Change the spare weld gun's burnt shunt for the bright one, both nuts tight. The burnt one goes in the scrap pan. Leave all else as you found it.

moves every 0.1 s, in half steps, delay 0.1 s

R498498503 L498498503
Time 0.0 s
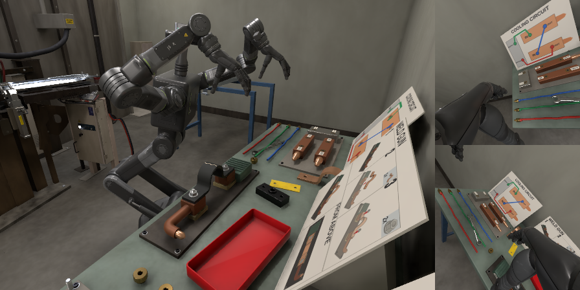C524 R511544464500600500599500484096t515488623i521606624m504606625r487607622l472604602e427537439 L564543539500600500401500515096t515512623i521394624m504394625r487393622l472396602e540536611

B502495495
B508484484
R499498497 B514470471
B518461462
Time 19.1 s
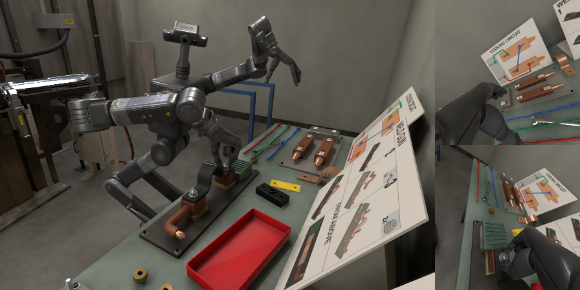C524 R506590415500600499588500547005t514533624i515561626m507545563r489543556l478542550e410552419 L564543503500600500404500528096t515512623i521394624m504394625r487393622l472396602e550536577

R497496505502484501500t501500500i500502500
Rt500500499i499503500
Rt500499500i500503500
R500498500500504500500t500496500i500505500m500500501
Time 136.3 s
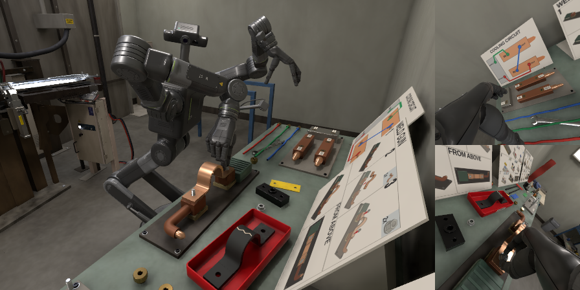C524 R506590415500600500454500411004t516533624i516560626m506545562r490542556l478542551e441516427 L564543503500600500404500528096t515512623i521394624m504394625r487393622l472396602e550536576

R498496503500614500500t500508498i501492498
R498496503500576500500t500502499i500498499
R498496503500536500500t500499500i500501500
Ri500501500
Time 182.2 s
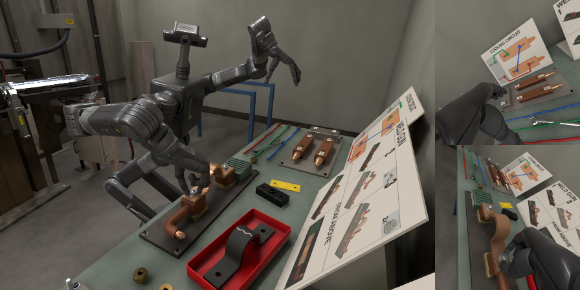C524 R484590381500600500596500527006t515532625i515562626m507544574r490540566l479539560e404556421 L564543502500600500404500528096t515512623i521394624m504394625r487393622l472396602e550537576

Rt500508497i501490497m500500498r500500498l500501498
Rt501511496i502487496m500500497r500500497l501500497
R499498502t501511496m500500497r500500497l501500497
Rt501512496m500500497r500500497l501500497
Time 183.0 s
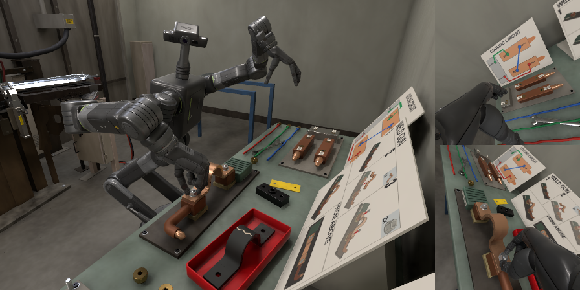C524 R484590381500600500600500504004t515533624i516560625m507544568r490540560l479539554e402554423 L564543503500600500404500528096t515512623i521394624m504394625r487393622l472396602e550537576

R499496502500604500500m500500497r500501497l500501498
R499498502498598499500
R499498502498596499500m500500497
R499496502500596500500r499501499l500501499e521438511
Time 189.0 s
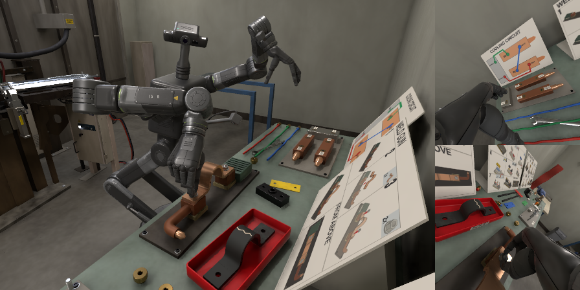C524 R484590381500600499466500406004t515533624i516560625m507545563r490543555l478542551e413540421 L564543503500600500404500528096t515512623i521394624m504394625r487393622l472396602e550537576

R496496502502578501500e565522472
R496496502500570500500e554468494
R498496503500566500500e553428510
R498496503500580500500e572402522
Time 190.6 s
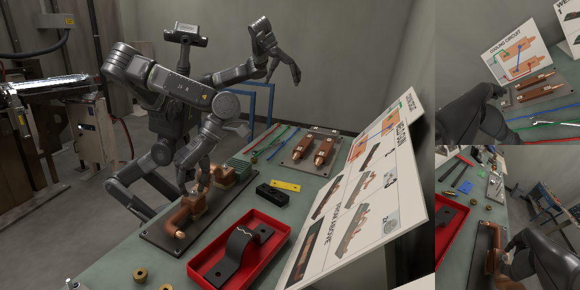C524 R484590381500600500426500433012t515527625i515566626m507542571r490540562l478539556e431520425 L564543503500600500404500528096t515512623i521394624m504394625r487393622l472396602e550537576

R501498503500376500500m499500502r500500502l500500502
R501498503500376500500
R501496503500376500500m500501502r500500502l501500502e395524535
R498496503500384500500r500500502
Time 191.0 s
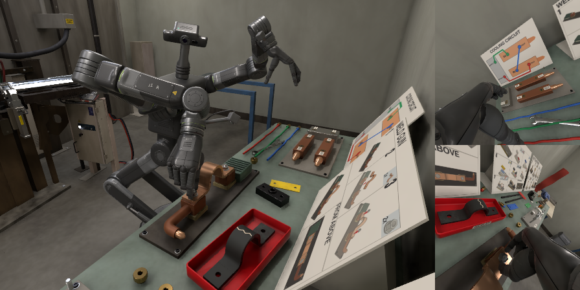C524 R484590381500600501490501400012t515527625i515567625m506542573r490540563l478539558e415524428 L564543503500600500404500528096t515512623i521394624m504394625r487393622l472396602e550537576

R498496503498394499500r500500502l501500501
R499496502498400499500m500501501l500500501
R500496500498404499500r500500501
R500498500500406500500e463586484
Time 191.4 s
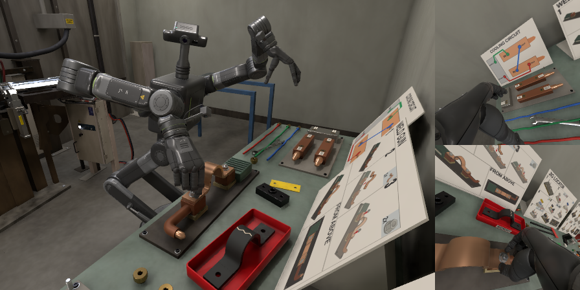C524 R484590381500600500558500418013t515527625i515567626m506543574r490540565l478539559e400530434 L564543503500600500404500528096t515512623i521394624m504394625r487393622l472396602e550537576

R499498502500406500500e479606470
R501498503500404500500l501500500
R501496503500400500500t500504500i500497500
R501496503500390500500t500507500i500495500
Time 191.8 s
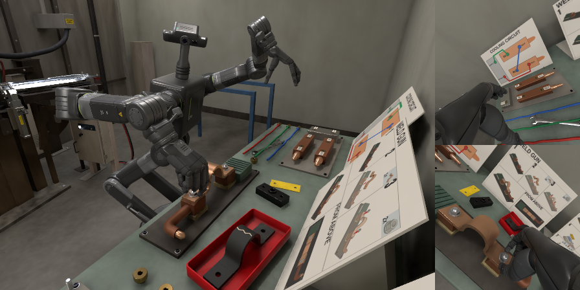C524 R484590381500600500595500468013t515527625i515567626m506544574r490540566l479539559e395547429 L564543502500600500404500528096t515512623i521394624m504394625r487393622l472396602e550537576

R501496503498388499500i500499500
R499496502498422499500t500506500
Rt500504499i500496499
R498498503t501508497i501491498m500500498r500500498l500500499
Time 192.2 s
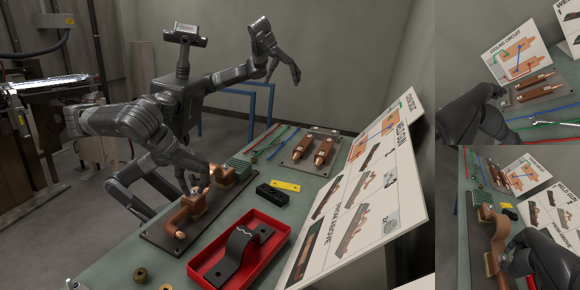C524 R484590381501600500596499528006t515533625i515564626m506544575r490540566l479539559e404557421 L564543502500600500404500528096t515512623i521394624m504394625r487393622l472396602e550537576

Rt501511496i502488497m500500497r500500497l500500497
R499498502500500500500t501511496m500500497
Rt501512496i501490497m500500497r500500497l501500497
Ri501490497m500500497r500500497
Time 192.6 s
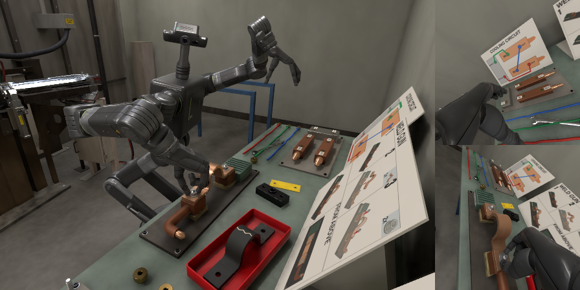C524 R484590381501600500596499528003t515534624i516561625m506544571r490540563l479539557e405557421 L564543503500600500404500528096t515512623i521394624m504394625r487393622l472396602e550537576

Rm500500497l501501498
Rm500500497r500501497l500500498
hold
R501496503499522502500m500500497r500501497l500500498
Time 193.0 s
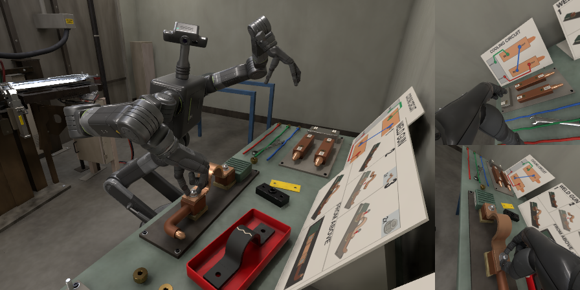C524 R484590381501600500596499528003t515534624i515561625m506544568r490541559l479540554e405557421 L564543503500600500404500528096t515512623i521394624m504394625r487393622l472396602e550537576

R499496502499560502500
R498496503499592502500t501511497m500500497r500501498l500501498
R498496503498604499500
R498498503498604499500e464440541
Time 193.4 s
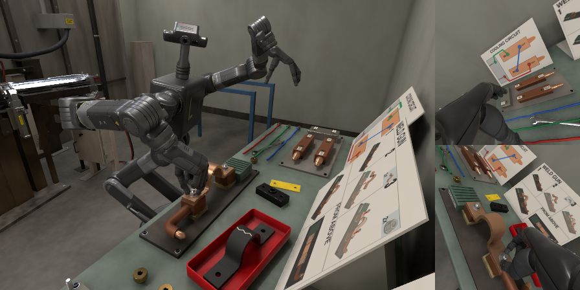C524 R484590381499600500598501478004t514534624i516561625m507544564r490542557l478541551e397550427 L564543503500600500404500528096t515512623i521394624m504394625r487393622l472396602e550537576

R499498502498600499500t503512497m500501499r500501499l500501499
R499496502500598500500
R497498501500596500500
R497498501500596500500t507511497
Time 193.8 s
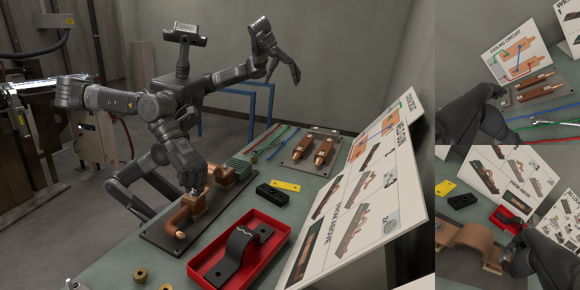C524 R484590382499600500570501429004t511534624i516561625m507545563r490543556l478542551e395540431 L564543503500600500404500528096t515512623i521394624m504394625r487393622l472396602e550537576

R497498501498600499500e547470482
R501496503498604499500t509511497
R504496505498610499500
R505498503500608500500t507509497i501492497
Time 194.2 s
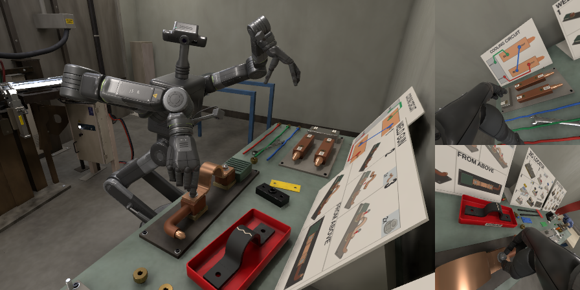C524 R483590381500600500511500401003t511534624i516560625m507545563r490543556l478542551e403533429 L564543502500600500404500528096t515512623i521394624m504394625r487393622l472396602e550537576

R503500502500580500500t503504499i501496499
R502502501502544501500t499500500i500501500
Rt500498500i500502500
Rt501498500i500502500
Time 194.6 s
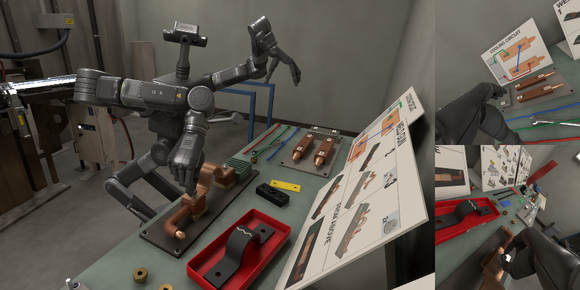C524 R484589381500600499465499406004t510534624i516561625m507545563r490543556l478542551e415535422 L564543503500600500404500528096t515512623i521394624m504394625r487393622l472396602e550537576

R500502504t502498500i500503500
Rt502495500i500505500m500500501
Rt503492500i499506500m500501503r500497503l500499501
Rt503494500i499503500m500498507r500498506l501498505
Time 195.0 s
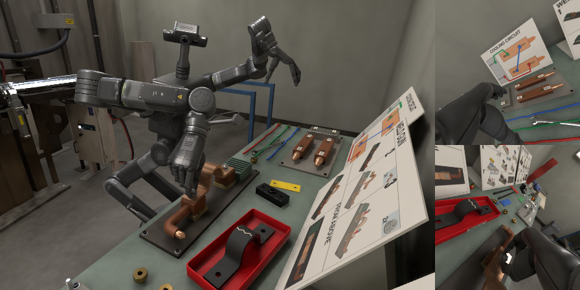C524 R484590381500600500465500406011t511529624i516566625m507545564r490543556l478542551e416535422 L564543503500600500404500528096t515512623i521394624m504394625r487393622l472396602e550537576

Rt503497500m500498508r500499505l501499504
R499490502t502500500r500500503l501499506
R499472502r500500502
R499456502m500500502r500500502l500499504
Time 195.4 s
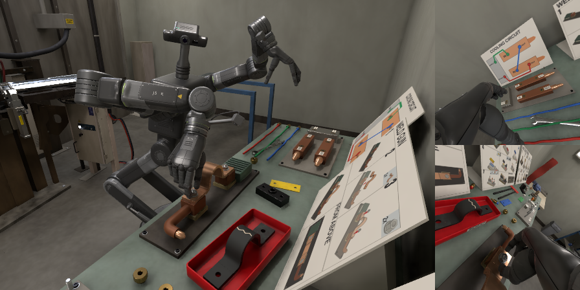C524 R484589381500600500465500406016t515525624i515568625m507543572r490540562l479539557e416535422 L564543503500600500404500528096t515512623i521394624m504394625r487393622l472396602e550537576

R498448503i500500501r500500502l500500502
R498456503m500501502r500500502
R499472502r500500502
R499488502
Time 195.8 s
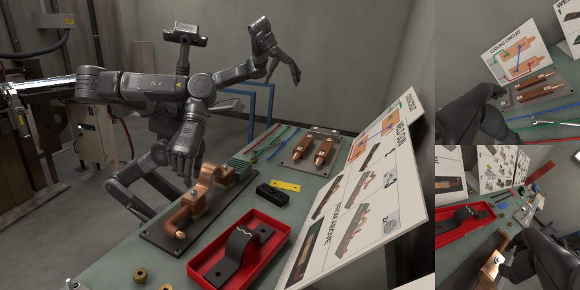C524 R484581381500600500465500406016t515525624i515569626m507543574r490540565l479539559e415533423 L564543503500600500404500528096t515512623i521394624m504394625r487393622l472396602e550537576

Ri500500499r500500501
hold
R498496503
R485490512500490500500
R466480524500478500500t500497500i500503500
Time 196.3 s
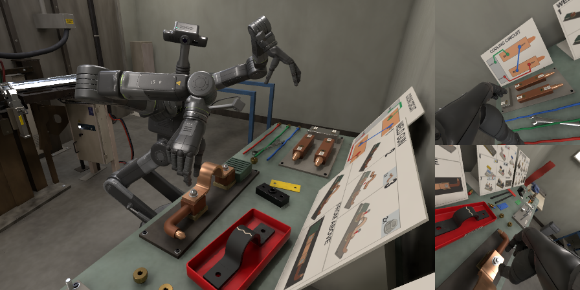C524 R484581381500600500465500406016t515525624i515568625m507544574r490540566l479539560e416532423 L564543503500600500404500528096t515512623i521394624m504394625r487393622l472396602e550537576

R447468535498466499500t500491500i500509500
R433462543500460500500t500486500i500514500
R428456547500454500500t500487500i500514500
R426454546500452500500
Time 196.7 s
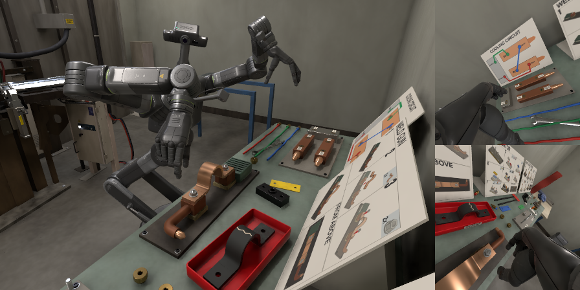C524 R476576387500600500484500401029t515517624i515577625m507544574r490540566l479539560e402531431 L564543503500600500404500528096t515512623i521394624m504394625r487393622l472396602e550537576

R433454543500454500500
R439456540500458500500e428536558
R450460535502464501500e445552534
R456466529502468501500e462562516
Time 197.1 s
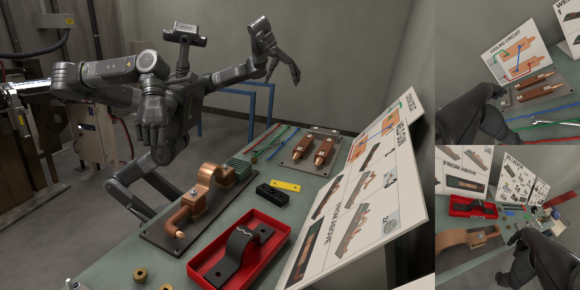C524 R462568395500600499514499401041t515509624i515586625m507544574r490540566l479539560e385535445 L564543503500600500404500528096t515512623i521394624m504394625r487393622l472396602e550537576

R472476518502478501500e478548505
R487488509
hold
hold
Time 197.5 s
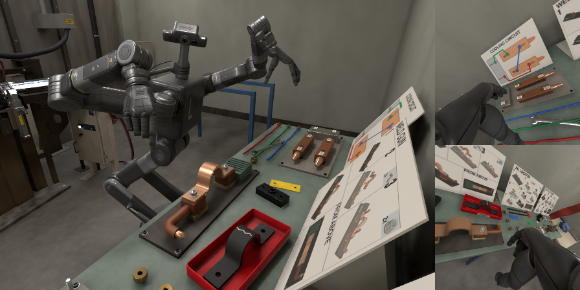C524 R456563398500600500529500404041t515508624i515586625m507544574r490540566l479539560e380544447 L564543503500600500404500528096t515512623i521394624m504394625r487393622l472396602e550537576

hold
hold
R502496501
R503496502
hold
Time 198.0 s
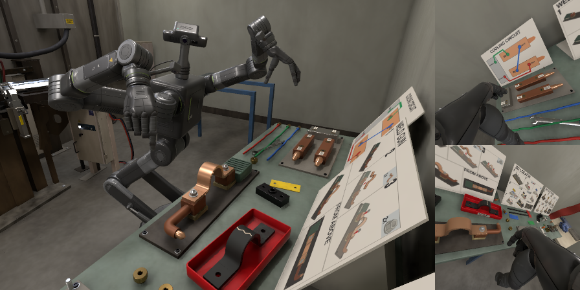C524 R456563398500600500529500404041t515508624i515586625m507544574r490540566l479539560e380543447 L564543503500600500404500528096t515512623i521394624m504394625r487393622l472396602e550537576

hold
hold
hold
hold
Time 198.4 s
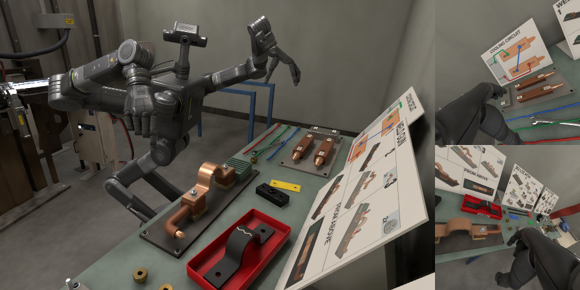C524 R457563399500600500529500404041t515508624i515586625m507544574r490540566l479539560e380543447 L564543503500600500404500528096t515512623i521394624m504394625r487393622l472396602e550537576

hold
hold
hold
hold
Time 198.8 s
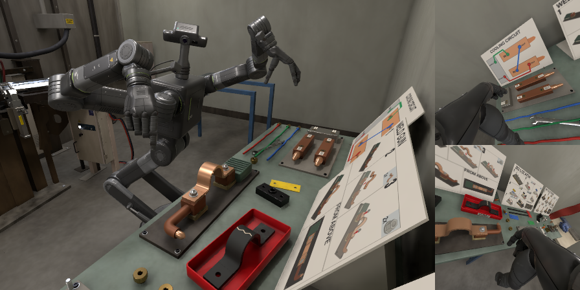C524 R457563399500600500529500404041t515508624i515586625m507544574r490540566l479539560e380543447 L564543503500600500404500528096t515512623i521394624m504394625r487393622l472396602e550537576

done
